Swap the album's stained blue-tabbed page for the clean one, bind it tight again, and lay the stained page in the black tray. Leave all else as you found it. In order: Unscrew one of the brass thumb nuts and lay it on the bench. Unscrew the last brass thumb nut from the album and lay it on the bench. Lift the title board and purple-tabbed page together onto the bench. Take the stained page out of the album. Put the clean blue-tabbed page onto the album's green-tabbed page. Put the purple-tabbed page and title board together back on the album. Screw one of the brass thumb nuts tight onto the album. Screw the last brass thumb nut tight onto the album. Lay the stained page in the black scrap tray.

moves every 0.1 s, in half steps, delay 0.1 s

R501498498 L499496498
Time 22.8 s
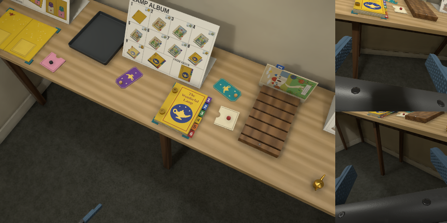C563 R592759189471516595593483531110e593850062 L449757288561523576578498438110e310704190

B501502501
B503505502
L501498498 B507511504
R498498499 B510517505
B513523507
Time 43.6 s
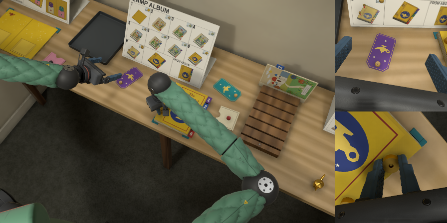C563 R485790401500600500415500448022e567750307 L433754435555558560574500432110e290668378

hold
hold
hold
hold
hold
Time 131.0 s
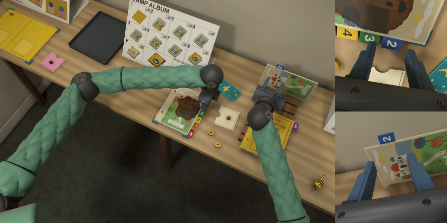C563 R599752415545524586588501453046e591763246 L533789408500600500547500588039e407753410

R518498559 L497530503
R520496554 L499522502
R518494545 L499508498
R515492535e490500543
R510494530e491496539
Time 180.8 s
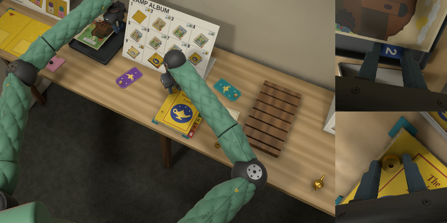C563 R499790428500600500581500559033e559749317 L430784514501600500553500585031e344747422

R501498498500386500500
R501496498500388500500
R501496496502386501500
R499496498501388502500
R501498496500386500500
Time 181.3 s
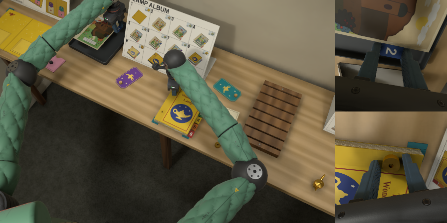C563 R499790428500600500493500600033e560748317 L430784514501600500553500585031e344747422

R501498498500388500500
R501496498500388500500
R499496498500388500500
R499496498500386500500
R501496496500388500482
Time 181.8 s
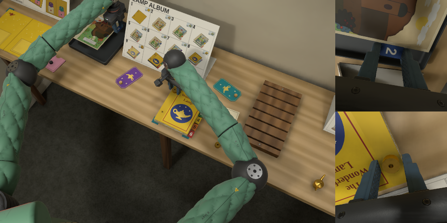C563 R499791428500600500412500547033e559748317 L430784514501600500553500585031e344747422

R501496496500416500500
R501498498500460500500
hold
R501498498
R501498498500528500500
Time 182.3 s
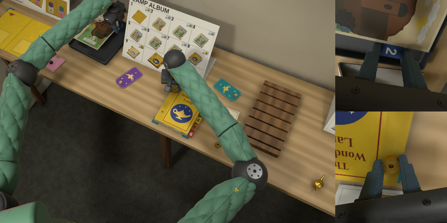C563 R499790428500600500401500511024e559747317 L430784514501600500553500585031e344747422

R501498498500572500500
R501498498500602500500
R501498498500614500500
R501498498500612500500
R501498498500612500500
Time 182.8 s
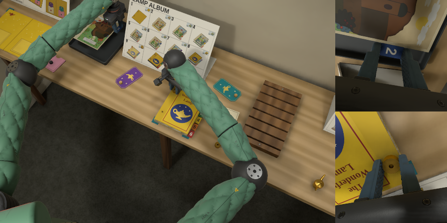C563 R499790428500600500440500580024e559748317 L430784514501600500553500585031e344747422

R501498498500614500500
R501498498500612500500e491506510
R501498496500614500500
R501498496500614500500
R501498496500612500500
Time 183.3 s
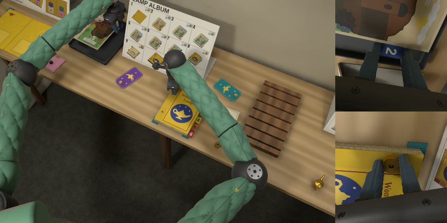C563 R499791428499600500537500593024e560748317 L430784514501600500553500585031e344747422

R501498496498612499500
R501498496498612499500
R501498496500614500500
R501498496500612500500
R501498496500612500500
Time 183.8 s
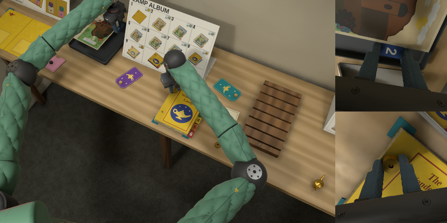C563 R499791428500600500598500519024e559750317 L430784514501600500553500585031e344747422

R499498496498614499500
R499498496498614501500
R499498496499614502500
R499498496500612500500e491508510
R499498496500612500500
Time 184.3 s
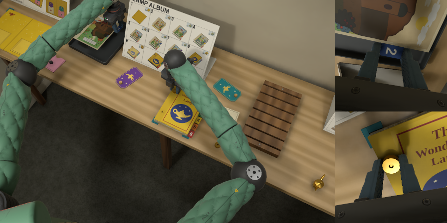C563 R499791428500600500568500426024e559751317 L430784514501600500553500585031e344747422

R499498496500612500500
R499498496500614500500
R499498498499614502500
R499498498499612502500
R499498498499614502500
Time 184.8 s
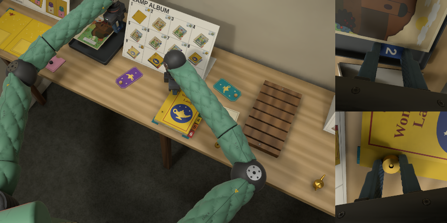C563 R499791428500600500474500404024e559752317 L430784514501600500553500585031e344747422

R499498498498598499500
R499498498498558499500
R499498498499522502500
hold
hold
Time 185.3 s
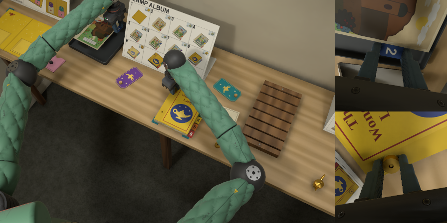C563 R499791428500600500433500426024e559753317 L430784514501600500553500585031e344747422

R501498498500500500515
R501498498500500500509
hold
hold
hold
hold
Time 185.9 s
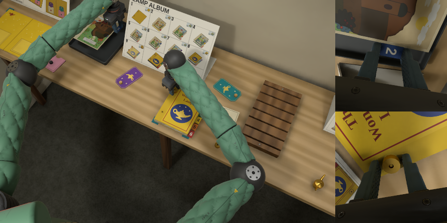C563 R499791428500600500433500426033e559753317 L430784514501600500553500585031e344747422

R499496498500486500500
R499496498500444500500
R501496498500406500500
R503498497502388501500
R501498496502384501500
R501498496500384500500
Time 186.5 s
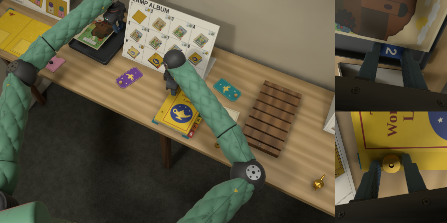C563 R499791428500600500492500400033e559752317 L430784514501600500553500585031e344747422

R499496498500384500500
R499496498500384500500
R501496498500384500500
R501496498502384501500
R501496498502384501500
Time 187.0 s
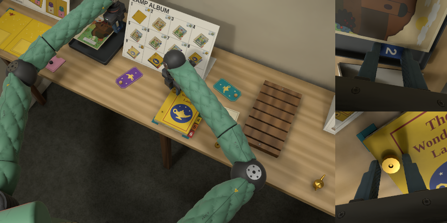C563 R499791428500600499582500443033e559750317 L430784514501600500553500585031e344747422

R501496496500384500500
R501496498500386500500
R501498498500386500500
R501498498502384501500
R501496496499384502500
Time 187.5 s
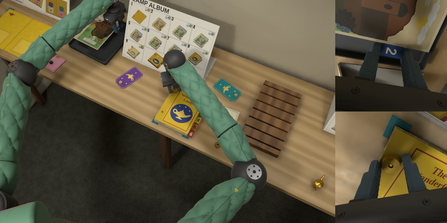C563 R499791428500600500591500542033e559749317 L430784514501600500553500585031e344747422

R501496496500386500500
R499498498500384500500
R499498498502384501500
R501496498500384500500
R501496496500384500500
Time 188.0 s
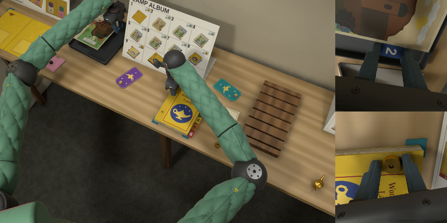C563 R499791428500600500511500599033e560748317 L430784514501600500553500585031e344747422

R501496498500386500500
R501498498499386502500
R501496498499386502500
R501498496500384500500
R501496496502392501483
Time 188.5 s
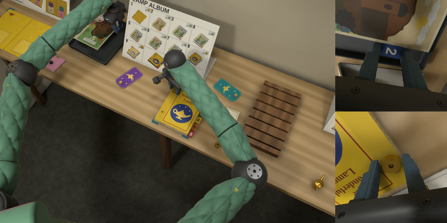C563 R499791428499600499421500561033e559748317 L430784514501600500553500585031e344747422

R499496498502428501500
R501496498
R501496498500496500500
R501496498500508500500
R501496498500546500500
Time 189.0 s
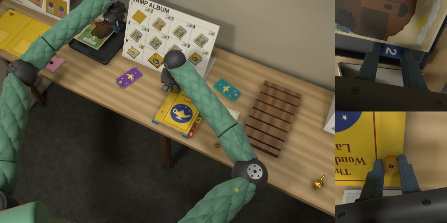C563 R499791428500600500403500524022e560748317 L430784514501600500553500585031e344747422

R501496498500588500490
R501498498500612500500
R501498498500616500500
R501498498500614500500e491506510
R501498496498614499500
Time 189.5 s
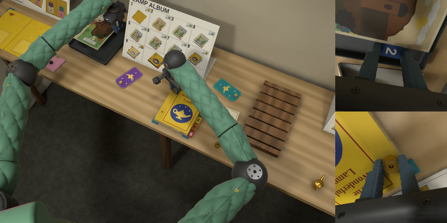C563 R499791428500600500452500588022e560748317 L430784514501600500553500585031e344747422

R501498496498614499500
R501498496498614499500
R501498496498616499500
R501498496498614499500
R501498496500616500500
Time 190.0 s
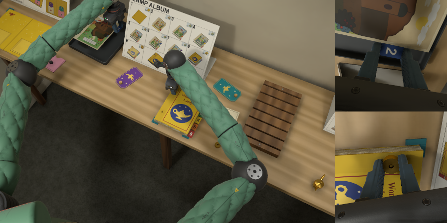C563 R499791428500600500550500587022e560749317 L430784514501600500553500585031e344747422

R501498496500616500500
R501498496499614502500
R499498496499614502500
R499498496498614501500
R499498496498616501500
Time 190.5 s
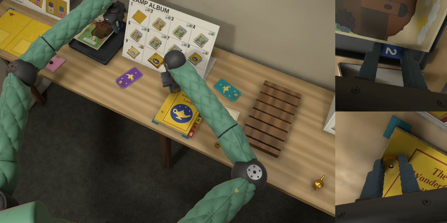C563 R499791428500600500600500501022e559750317 L430784514501600500553500585031e344747422

R499498496500614500500
R499498496500616500500e491506510
R499498496500616500500
R499498496499618502500
R499498496499618502500
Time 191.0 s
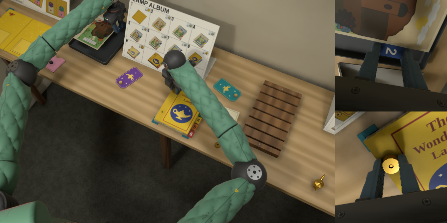C563 R499791428500600500553500415022e559751317 L430784514501600500553500585031e344747422

R499498498499618502500
R499498498499616502500
R499498498499618502500
R499498498499612502500
R499498498500580500500
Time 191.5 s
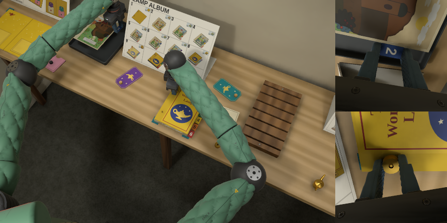C563 R499791428500600500455500411022e559752317 L430784514501600500553500585031e344747422

R499498498500538500500
hold
hold
R499498498499502502518
hold
hold
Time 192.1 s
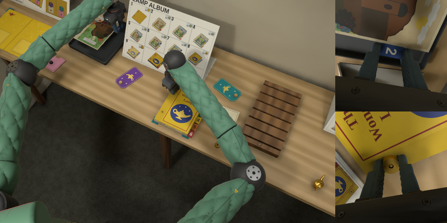C563 R499791428500600500434500425022e559753317 L430784514501600500553500585031e344747422

R501498498500500500500
R501494496
R501482496
R501466496500498500500
R514462481500464500500
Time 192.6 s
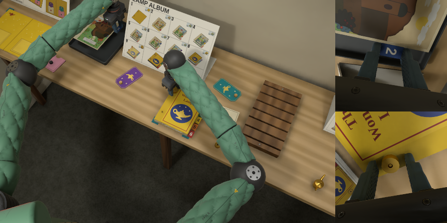C563 R499789428500600500434500425040e559751318 L430784514501600500553500585031e344747422

R529468458500420500500
R545478436500394500500
R553484424500386500505
R557492418500388500500
R560496415500388500503
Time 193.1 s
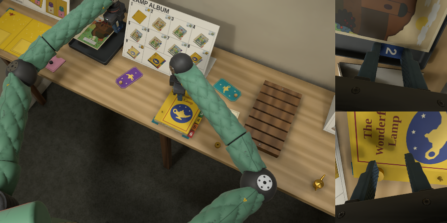C563 R508784414500600500504500400045e570749303 L430784514501600500553500585031e344747422

R563498412499388502500
R560498413499388502500
R560498415500390500500
R557498416500392500500e537500423
R557498418498394499500e532504424
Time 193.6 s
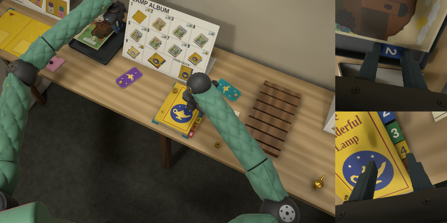C563 R523784392500600501586500450043e583750280 L430784514501600500553500585031e344747422

R559498417498392499503e532508418
R557502416500392500500e527510418
R557510418500394500500e527512414
R552518427500400500500
R545534436500412500500
